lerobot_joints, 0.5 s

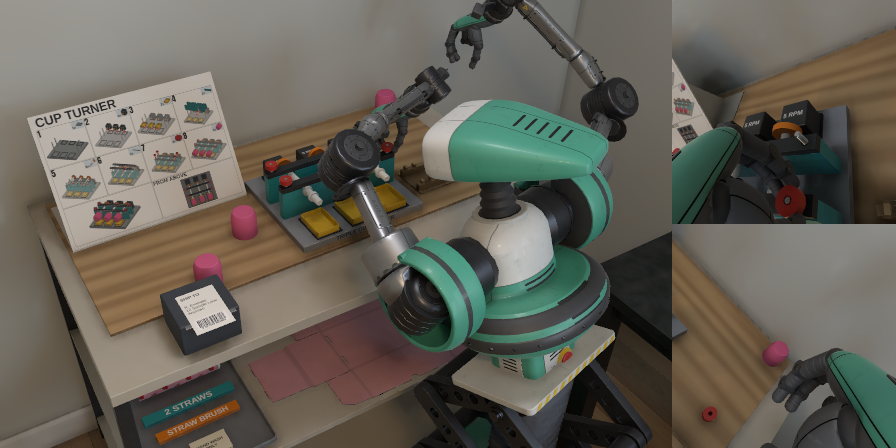R joints 152 72 -90 91 -87 95 -161, 523 -393 272, 0 0 -100, 100 1 0, 37, tips 15 21 125, 24 73 126, 6 73 125, -10 40 66, -21 39 59. L joints 137 -7 -94 75 81 -95 98, 538 -150 131, 4 -1 -100, -95 -31 -4, 20, tips 15 -27 125, 24 -61 126, 6 -62 125, -10 -43 56, -22 -41 51. Torso joints 110. Base. Camera -505 975 1064, 58 -54 -61, -68 -73 -1
{"right_j1.pos": 151.7, "right_j2.pos": 72.0, "right_j3.pos": -90.3, "right_j4.pos": 91.2, "right_j5.pos": -87.3, "right_j6.pos": 95.4, "right_j7.pos": -161.2, "right_grip.pos": 38, "right_thumb_x.pos": 15.1, "right_thumb_y.pos": 21.3, "right_thumb_z.pos": 124.6, "right_index_x.pos": 24.0, "right_index_y.pos": 73.1, "right_index_z.pos": 125.7, "right_middle_x.pos": 6.4, "right_middle_y.pos": 72.6, "right_middle_z.pos": 125.5, "right_ring_x.pos": -9.8, "right_ring_y.pos": 40.4, "right_ring_z.pos": 65.9, "right_little_x.pos": -21.0, "right_little_y.pos": 39.5, "right_little_z.pos": 59.0, "left_j1.pos": 137.4, "left_j2.pos": -7.3, "left_j3.pos": -94.1, "left_j4.pos": 74.9, "left_j5.pos": 81.0, "left_j6.pos": -94.9, "left_j7.pos": 98.0, "left_grip.pos": 21, "left_thumb_x.pos": 14.5, "left_thumb_y.pos": -26.6, "left_thumb_z.pos": 124.6, "left_index_x.pos": 23.7, "left_index_y.pos": -61.3, "left_index_z.pos": 125.7, "left_middle_x.pos": 6.2, "left_middle_y.pos": -62.0, "left_middle_z.pos": 125.3, "left_ring_x.pos": -9.7, "left_ring_y.pos": -42.8, "left_ring_z.pos": 55.9, "left_little_x.pos": -21.9, "left_little_y.pos": -41.4, "left_little_z.pos": 50.8, "t1.pos": 110.4, "forward.pos": 0.0, "left.pos": 0.0, "turn_left.pos": 0.0}

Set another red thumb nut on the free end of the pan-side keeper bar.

{"right_j1.pos": 151.7, "right_j2.pos": 72.0, "right_j3.pos": -90.3, "right_j4.pos": 91.2, "right_j5.pos": -87.3, "right_j6.pos": 95.4, "right_j7.pos": -161.2, "right_grip.pos": 45, "right_thumb_x.pos": 15.1, "right_thumb_y.pos": 18.1, "right_thumb_z.pos": 124.5, "right_index_x.pos": 24.0, "right_index_y.pos": 76.1, "right_index_z.pos": 125.7, "right_middle_x.pos": 6.4, "right_middle_y.pos": 75.6, "right_middle_z.pos": 125.5, "right_ring_x.pos": -9.8, "right_ring_y.pos": 40.4, "right_ring_z.pos": 65.9, "right_little_x.pos": -21.5, "right_little_y.pos": 39.5, "right_little_z.pos": 58.4, "left_j1.pos": 137.3, "left_j2.pos": -7.3, "left_j3.pos": -94.2, "left_j4.pos": 75.0, "left_j5.pos": 81.0, "left_j6.pos": -94.8, "left_j7.pos": 98.1, "left_grip.pos": 30, "left_thumb_x.pos": 14.4, "left_thumb_y.pos": -21.4, "left_thumb_z.pos": 124.7, "left_index_x.pos": 23.4, "left_index_y.pos": -65.8, "left_index_z.pos": 125.8, "left_middle_x.pos": 5.7, "left_middle_y.pos": -65.6, "left_middle_z.pos": 125.4, "left_ring_x.pos": -9.9, "left_ring_y.pos": -42.2, "left_ring_z.pos": 56.0, "left_little_x.pos": -21.6, "left_little_y.pos": -41.5, "left_little_z.pos": 50.8, "t1.pos": 110.2, "forward.pos": 0.0, "left.pos": 0.0, "turn_left.pos": 0.0}
